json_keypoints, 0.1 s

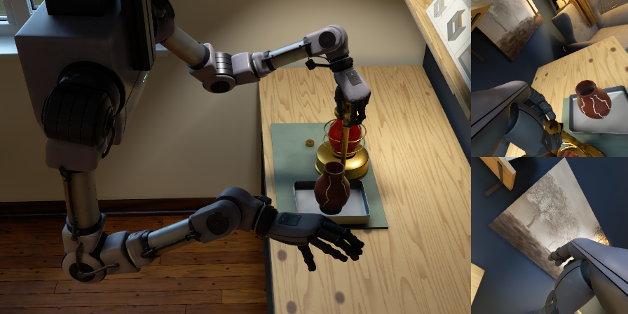R 505 -221 301, 65 -25 -72, 72 -12 69, 96, tips 15 -12 123, 26 105 124, 5 106 125, -16 106 122, -40 102 103. L 552 361 231, 0 0 -100, -61 79 0, 22, tips 17 -29 124, 22 -66 124, 5 -66 125, -11 -40 62, -27 -38 56. Base. Camera 430 -1086 1230, -10 78 -62, 99 11 -2
{"right": {"points": [427.3, -190.4, 387.3, 463.5, -213.7, 261.2, 546.6, -227.7, 341.0], "thumb": [15.0, -12.0, 123.1], "index": [25.9, 105.4, 124.4], "middle": [5.0, 106.3, 125.3], "ring": [-16.1, 106.2, 121.7], "little": [-39.7, 102.0, 103.2]}, "left": {"points": [551.7, 360.4, 351.3, 538.7, 377.1, 231.4, 564.5, 344.0, 231.3], "thumb": [17.1, -29.2, 124.1], "index": [22.2, -66.1, 124.4], "middle": [5.0, -66.3, 125.1], "ring": [-11.4, -39.8, 61.9], "little": [-27.1, -37.6, 56.0]}, "base": [0.0, 0.0, 0.000]}

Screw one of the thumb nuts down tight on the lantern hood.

{"right": {"points": [427.4, -190.3, 387.4, 463.6, -213.6, 261.3, 546.7, -227.5, 341.0]}, "left": {"points": [552.9, 359.3, 351.9, 533.5, 368.9, 231.9, 572.1, 349.7, 231.9], "thumb": [16.9, -28.3, 124.0], "index": [22.2, -67.1, 124.4], "middle": [5.0, -65.9, 124.9], "ring": [-11.4, -39.9, 62.2], "little": [-27.1, -37.6, 56.2]}, "base": [0.1, 0.1, 0.000]}
